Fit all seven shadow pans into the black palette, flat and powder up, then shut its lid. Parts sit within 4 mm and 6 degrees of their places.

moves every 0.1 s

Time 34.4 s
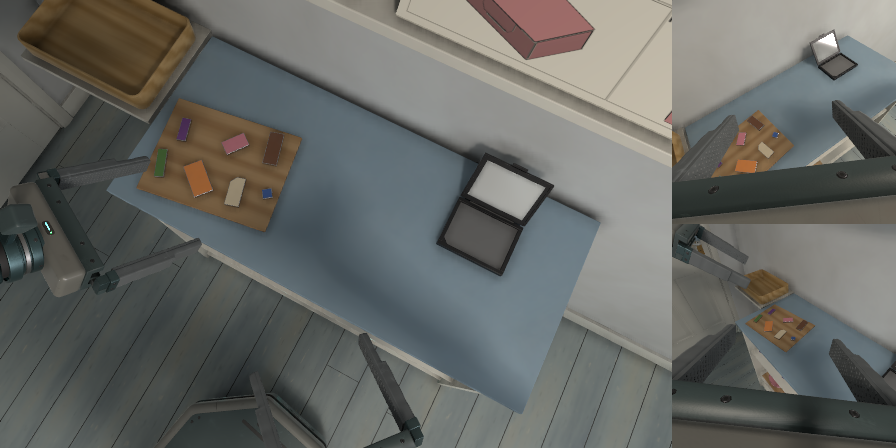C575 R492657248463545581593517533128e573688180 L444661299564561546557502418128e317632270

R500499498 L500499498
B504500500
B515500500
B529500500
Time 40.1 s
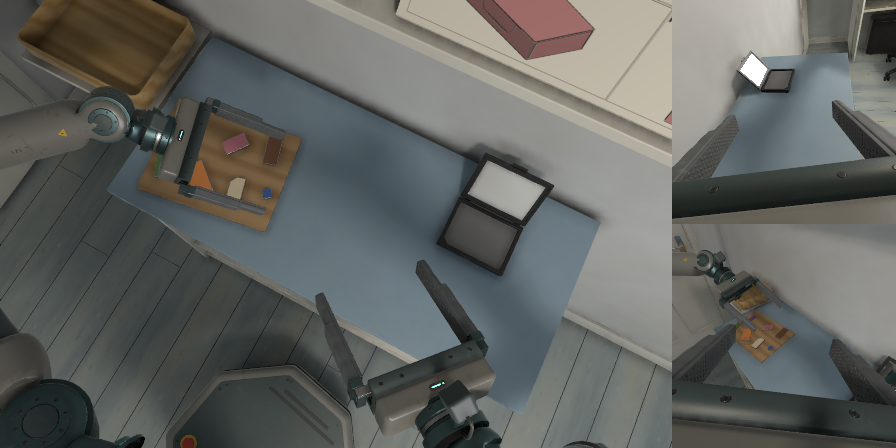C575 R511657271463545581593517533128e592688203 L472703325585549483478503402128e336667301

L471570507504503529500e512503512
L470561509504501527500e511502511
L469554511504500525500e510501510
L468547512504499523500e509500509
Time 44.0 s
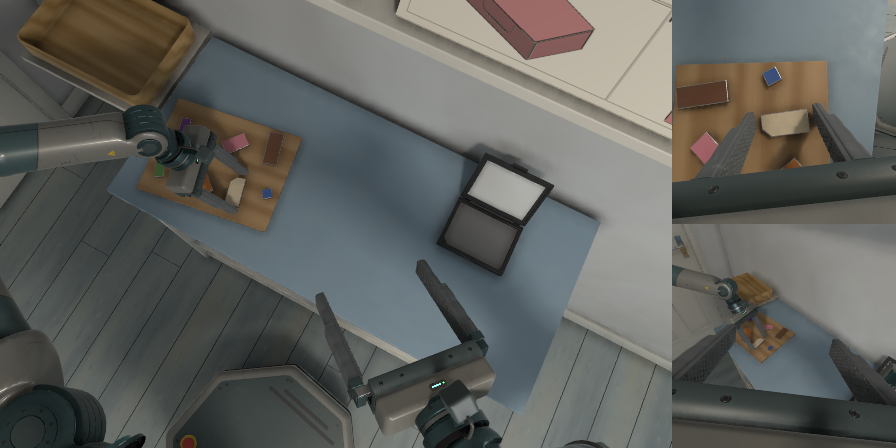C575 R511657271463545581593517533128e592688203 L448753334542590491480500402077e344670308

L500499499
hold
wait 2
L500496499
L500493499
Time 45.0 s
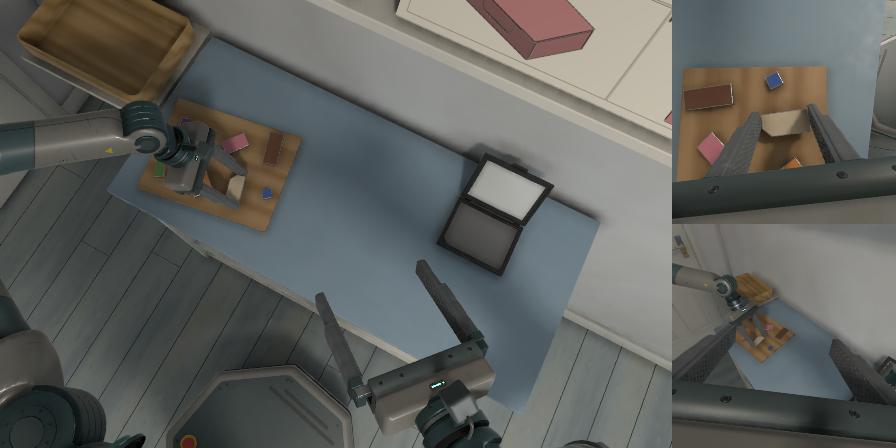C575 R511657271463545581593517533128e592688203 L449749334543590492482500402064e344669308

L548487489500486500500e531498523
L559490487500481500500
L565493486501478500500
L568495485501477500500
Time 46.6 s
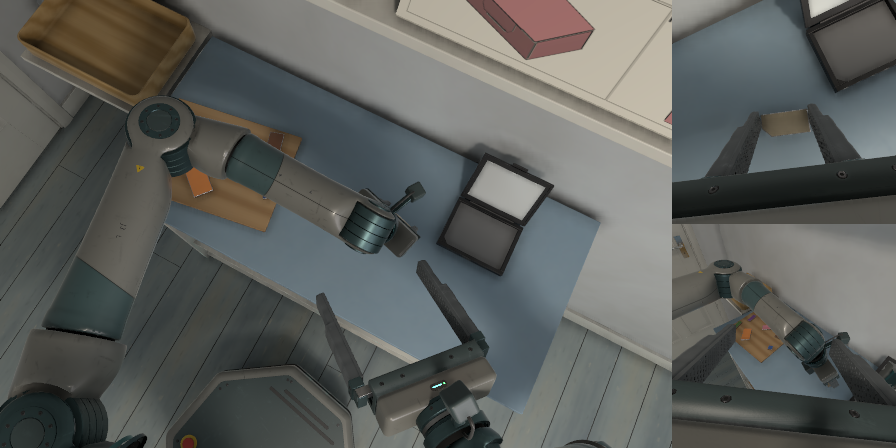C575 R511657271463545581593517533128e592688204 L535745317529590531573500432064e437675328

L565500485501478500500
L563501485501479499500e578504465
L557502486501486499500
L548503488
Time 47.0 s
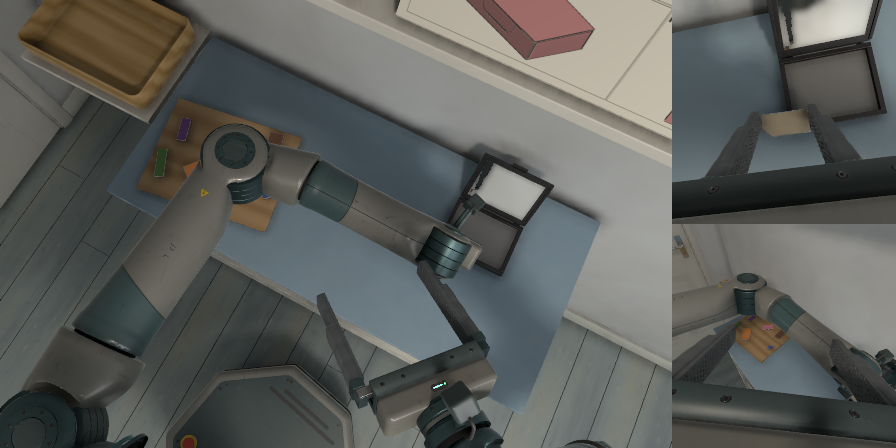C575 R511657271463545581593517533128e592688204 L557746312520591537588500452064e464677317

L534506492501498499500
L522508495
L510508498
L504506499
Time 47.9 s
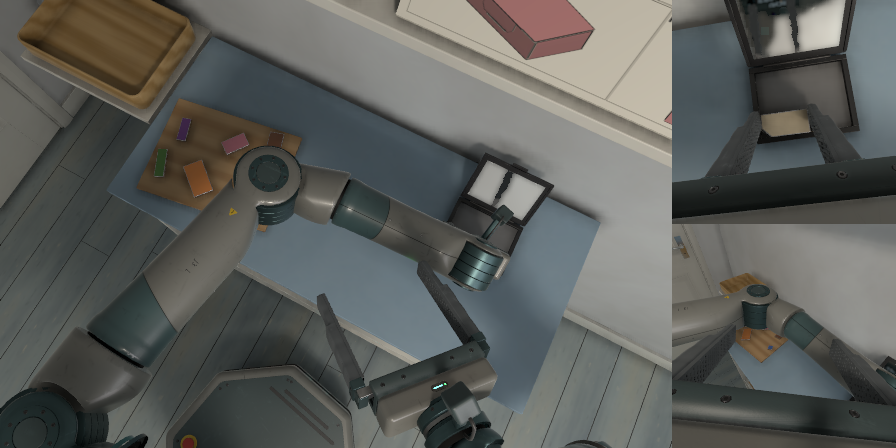C575 R511657271463545581593517533128e592688204 L567750310520590538588500453064e473680311

hold
L498499500
L497499501
hold
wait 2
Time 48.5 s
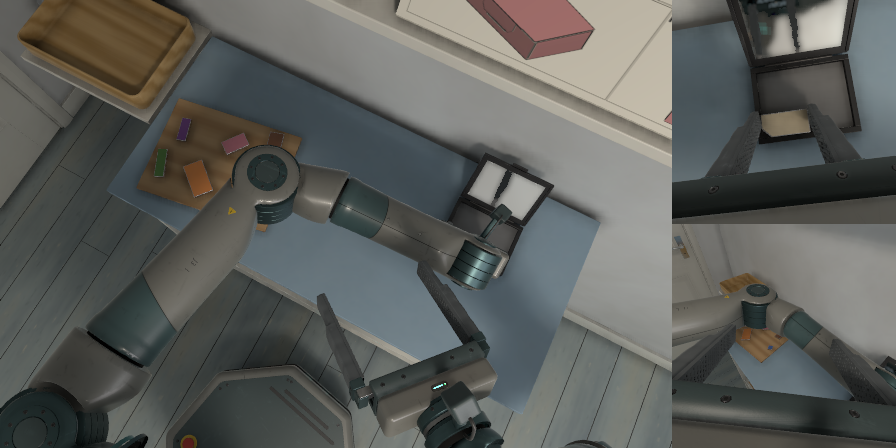C575 R511657271463545581593517533128e592688204 L566750310520590538588500453064e472680311

hold
L499500500
L499502500500499500500
L499503500
L500503500
L499504500
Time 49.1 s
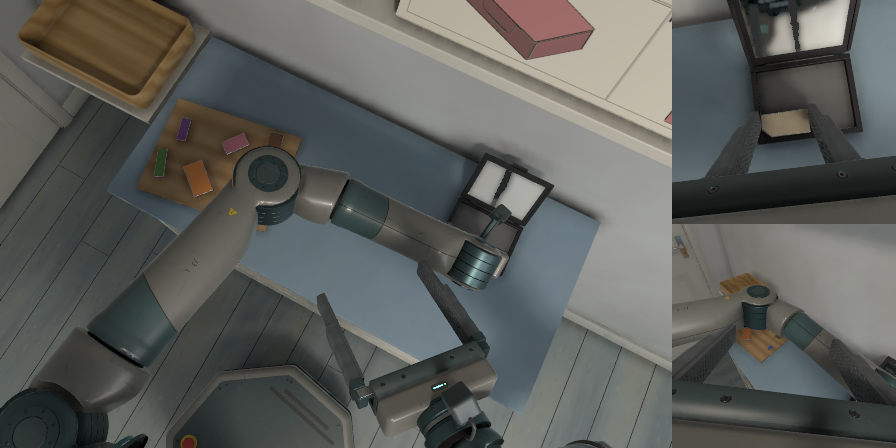C575 R511657271463545581593517533128e592688204 L566751310520590538589500454064e473680311

L499505500
L497504499
L496501499
hold
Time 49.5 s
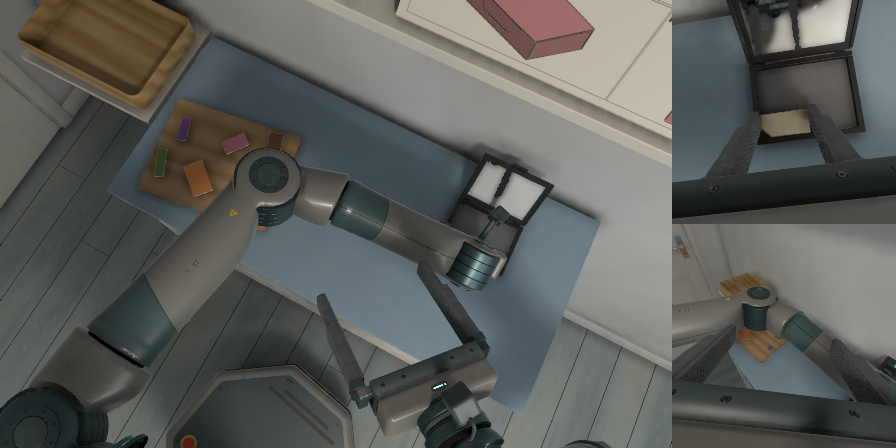C575 R511657271463545581593517533128e592688204 L566753310520590538589500454064e472681311

L497499499500500500514
L498499499500500500507
hold
hold
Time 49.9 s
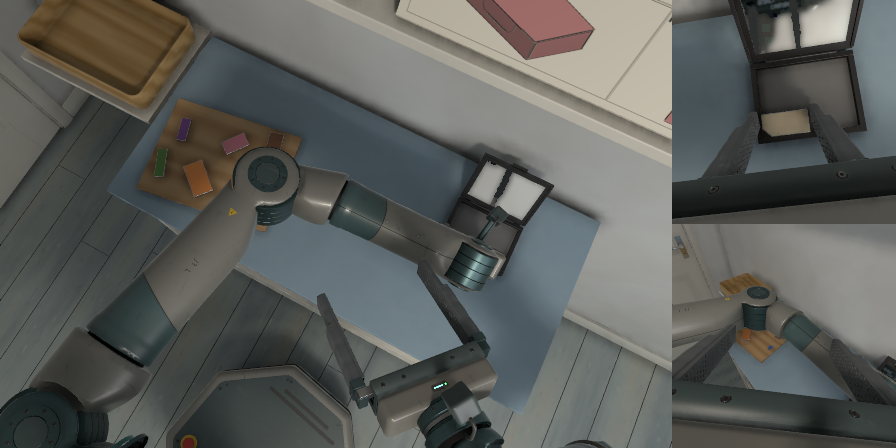C575 R512657271463545581593517533128e592688204 L565753310520590538589500454071e472681311

hold
hold
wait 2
L499496500
L499492500500500500517
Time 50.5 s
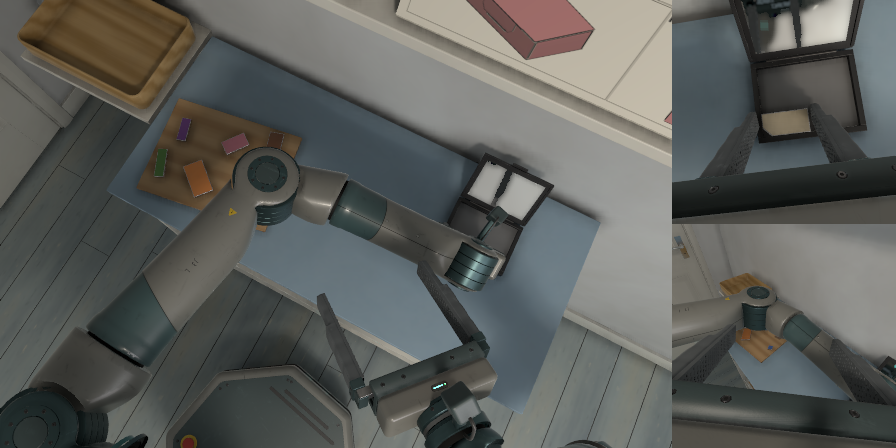C575 R511657271463545581593517533128e592688204 L565752310520590538589500454071e472681311

L497486500
L494483501
L482484504500502500500
L467487507500504500500
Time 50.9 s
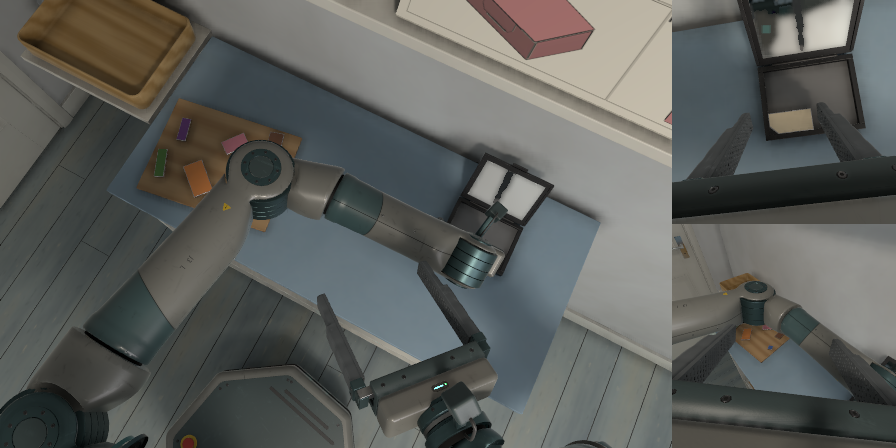C575 R512657271463544581593517533128e592688204 L562748311520590538588500453088e470679313

L452491511500506500500
L442493513500508500500
L436495515499510500500
L434496515499511500500e432494527
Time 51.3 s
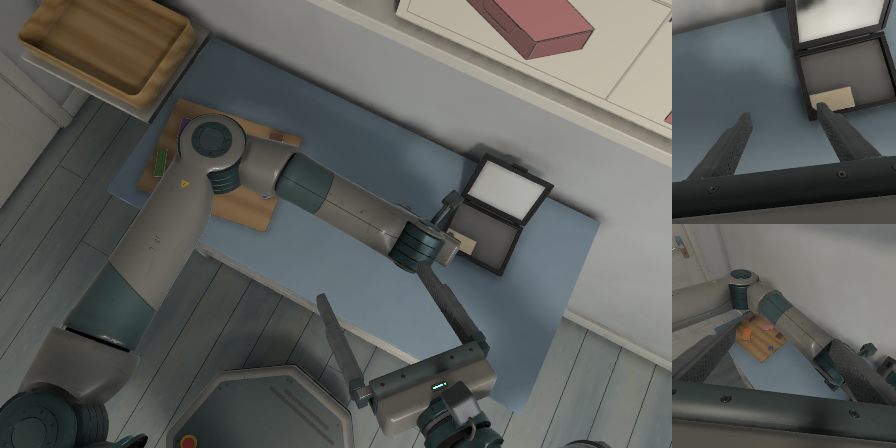C575 R511657271463544581593517533128e592688204 L546746315524590537584500446088e452677322

L434497515500511500500e430494523
L434497514500510500500e427495519
L434498514500510501500e425496515
L434499515499510501500e425495510
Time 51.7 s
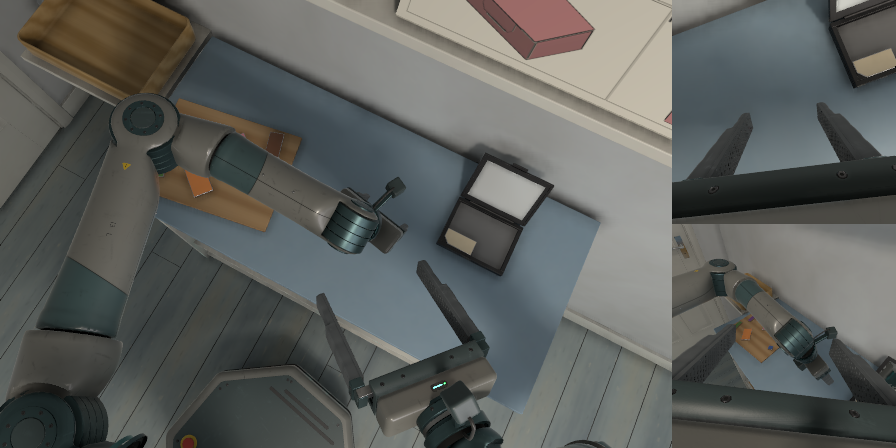C575 R511657271463545581593517533128e592688204 L522745321529590533576500435088e427675330

L434499515500510501500e422495506
L435499515500510500500e420495501
L435499514500511500500e422496495
L435499514500511500500e421494490
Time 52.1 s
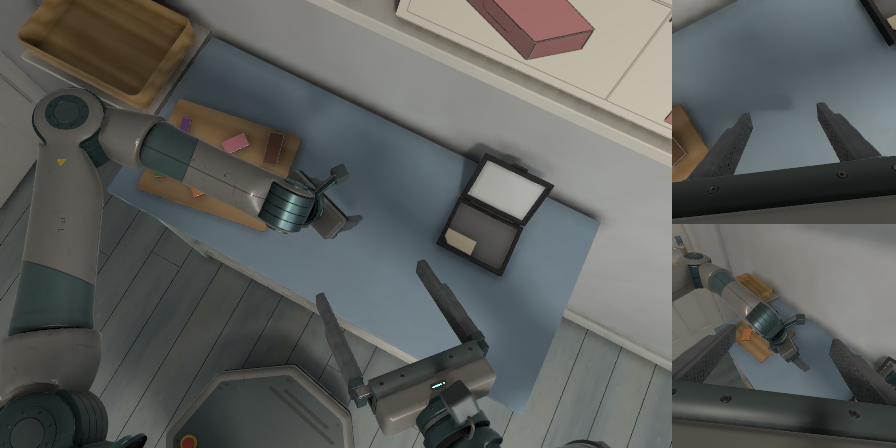C575 R511656271463545581593517533128e592688204 L500745326533590529567500426088e400673331

L435500514500511501500
L435500514500510500500
L435499514500510500500
L435499513500510500500
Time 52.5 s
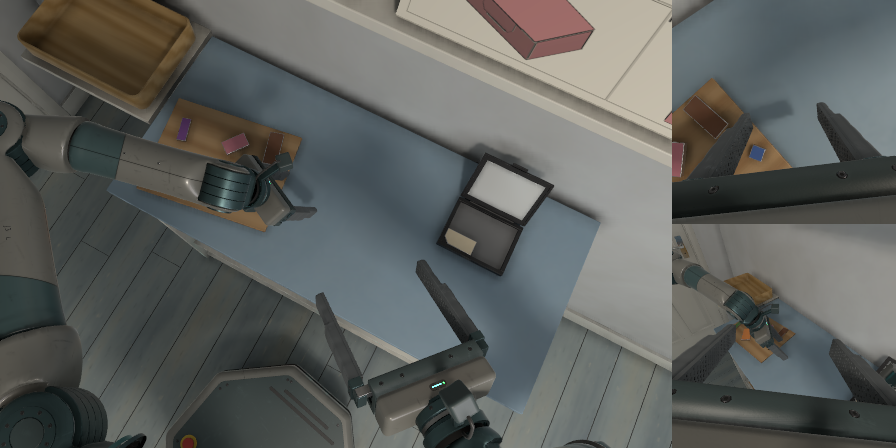C575 R511657271463545581593517533128e592688204 L477745331536590525558500418088e373672325

L435499514500510500500
L435499514500510500500
L435500514500510500500
L435500514500510501500
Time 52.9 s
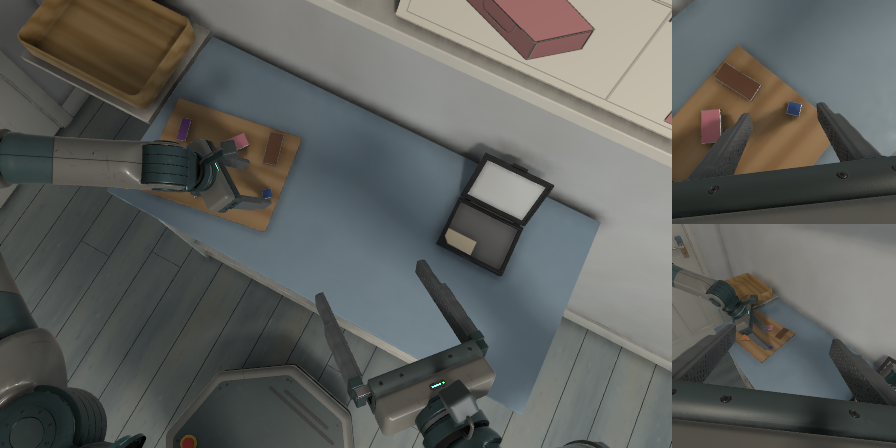C575 R511657271463545581593517533128e592688203 L455745336539590521547500412088e349670312

L436501514500510501500
L437501514500509500500
L442502513
L451503511
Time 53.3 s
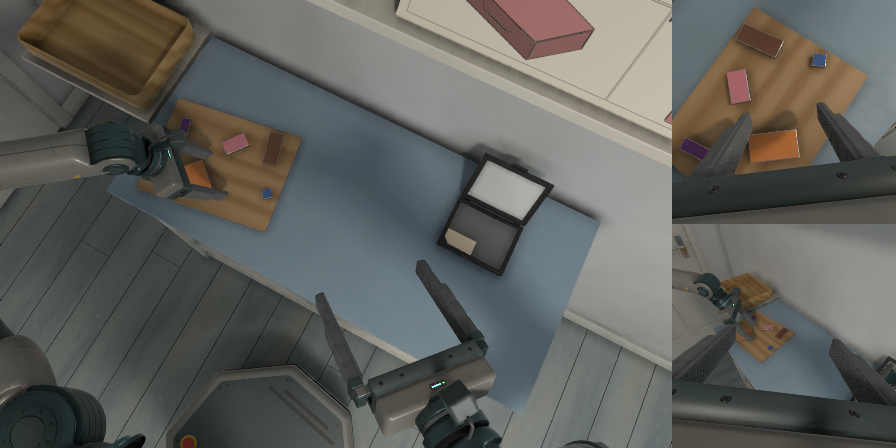C575 R511657271463545581593517533128e592688203 L435746341541590517539500408088e332668298

L465505507
L477507504
L488507502
L494506500
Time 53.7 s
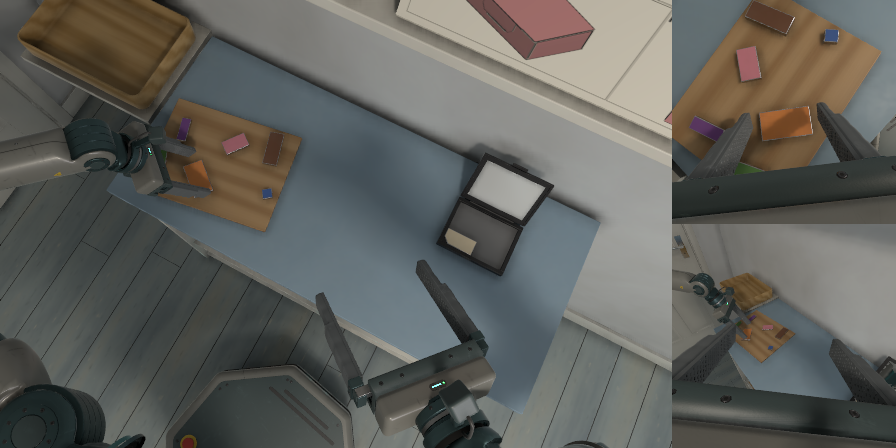C575 R511657271463545581593517533128e592688203 L427749343541590517539500408088e327666292

L498503499
hold
hold
L501499499
hold
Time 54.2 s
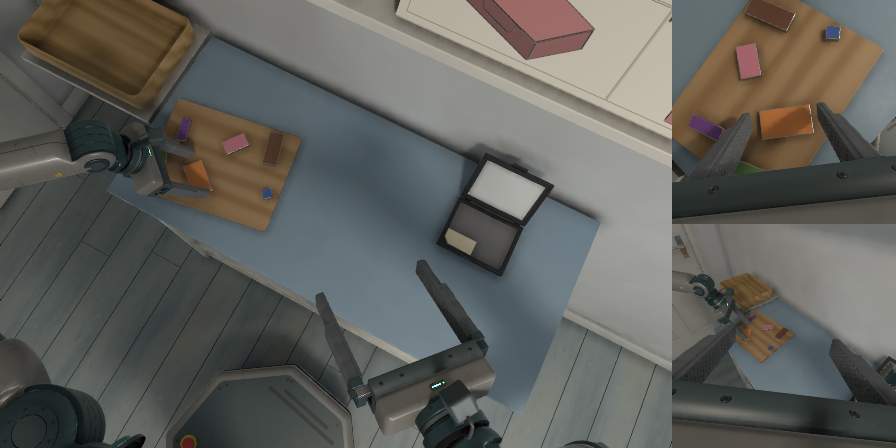C575 R511657271463545581593517533128e592688203 L427749343541590517539500408088e327666292

L501499499
L502499498
hold
hold
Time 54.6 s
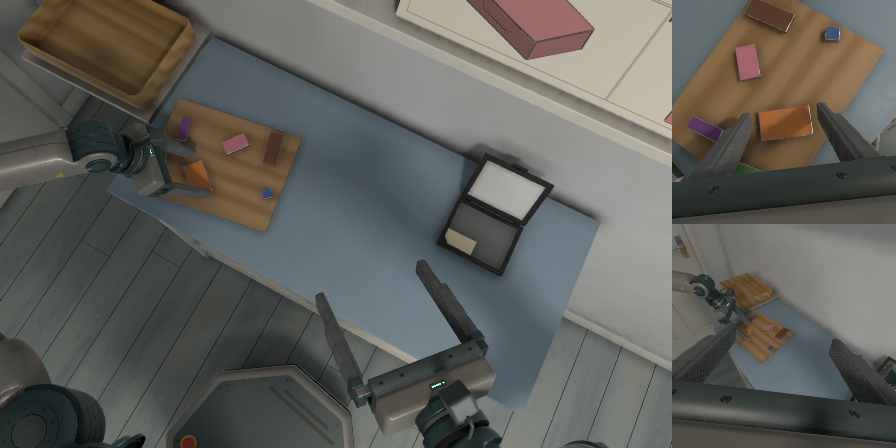C575 R511657271463545581593517533128e592688203 L427749343541590517539500408088e327667292

hold
L500501499
L500504499
L500507499
L500508499
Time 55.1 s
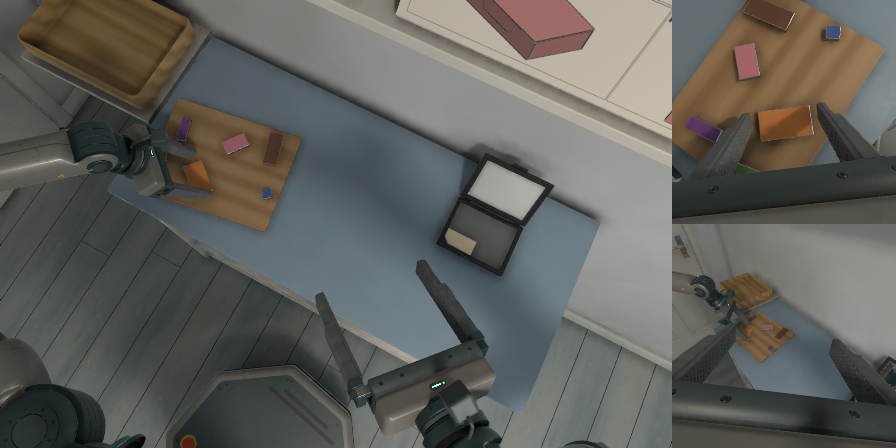C575 R511657271463545581593517533128e592688203 L427751343541590517539500408088e328667292

L500507499
L500505499
hold
hold
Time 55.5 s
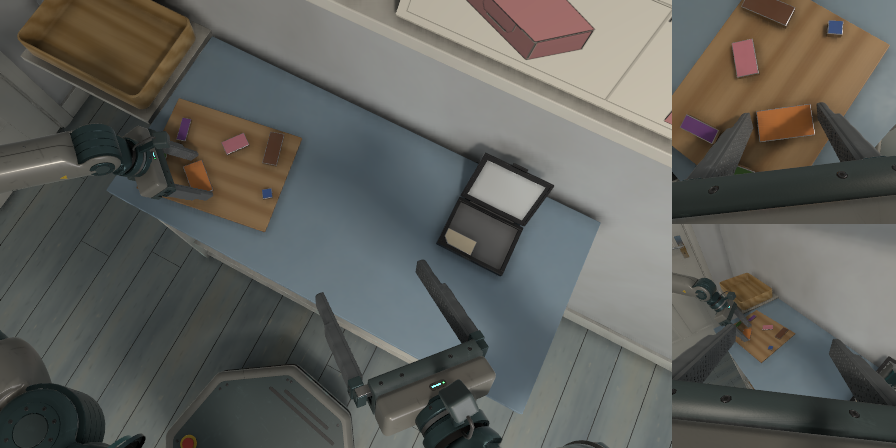C575 R511657271463545581593517533128e592688203 L427753343541590517539500408088e328667293

hold
L500499498500500500479
hold
hold
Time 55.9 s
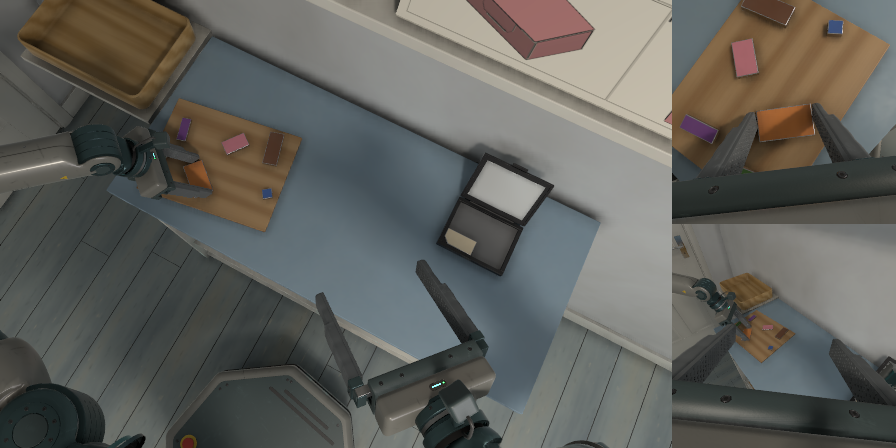C575 R511657271463545581593517533128e592688203 L427753343541590517539500408075e328667293

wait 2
L500497499
L500494499
L501488499
L505483498
